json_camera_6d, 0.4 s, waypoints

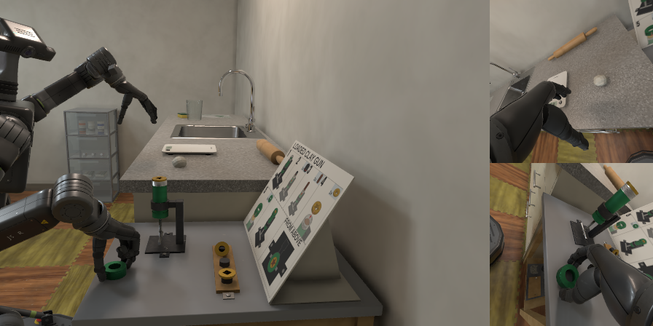R -290 233 812, -3 97 22, 45 -18 88, 52, tips 15 11 125, 24 81 126, 7 76 125, -10 40 66, -21 39 60. L -375 -147 1265, -4 97 23, -88 8 -47, 96, tips 15 12 123, 21 -106 124, 4 -106 125, -13 -107 122, -28 -104 102. Camera 437, 3 -97 -23
{"right": {"position": [-0.290, 0.233, 0.812], "rotation": [-0.894, -0.129, 0.429, 0.447, -0.184, 0.876], "gripper": 0.052, "thumb": [0.015, 0.011, 0.125], "index": [0.024, 0.081, 0.126], "middle": [0.007, 0.076, 0.125], "ring": [-0.010, 0.040, 0.066], "little": [-0.021, 0.039, 0.060]}, "left": {"position": [-0.375, -0.147, 1.265], "rotation": [0.477, 0.215, -0.852, -0.878, 0.077, -0.472], "gripper": 0.096, "thumb": [0.015, 0.012, 0.123], "index": [0.021, -0.106, 0.124], "middle": [0.004, -0.106, 0.125], "ring": [-0.013, -0.107, 0.122], "little": [-0.028, -0.104, 0.102]}}

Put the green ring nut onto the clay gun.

{"right": {"position": [-0.290, 0.232, 0.812], "rotation": [-0.894, -0.129, 0.429, 0.447, -0.184, 0.875], "gripper": 0.042, "thumb": [0.015, 0.015, 0.124], "index": [0.024, 0.071, 0.126], "middle": [0.006, 0.073, 0.126], "ring": [-0.010, 0.040, 0.065], "little": [-0.021, 0.039, 0.059]}, "left": {"position": [-0.375, -0.147, 1.265], "rotation": [0.477, 0.214, -0.852, -0.878, 0.077, -0.472], "gripper": 0.096, "thumb": [0.015, 0.012, 0.123], "index": [0.021, -0.106, 0.124], "middle": [0.004, -0.106, 0.125], "ring": [-0.013, -0.107, 0.122], "little": [-0.028, -0.104, 0.102]}}
